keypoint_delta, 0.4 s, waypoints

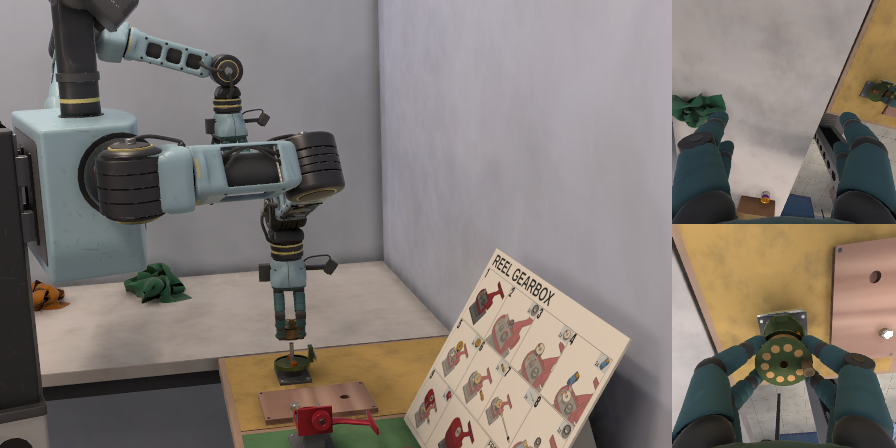R -103 582 1705, 0 100 0, 8 0 -100, 36, tips 19 -26 131, 19 26 131, -19 26 131, -19 -26 131. L -233 349 2022, 0 100 0, 42 0 -91, 112, tips 19 66 131, 19 -66 131, -19 -66 131, -19 66 131. Base. Camera 679, -1 22 97, 100 3 0

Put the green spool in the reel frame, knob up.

R500504500502500487499500515t500501500i500496499m500497499r500504499 L500500500501501501501501501 B500500500
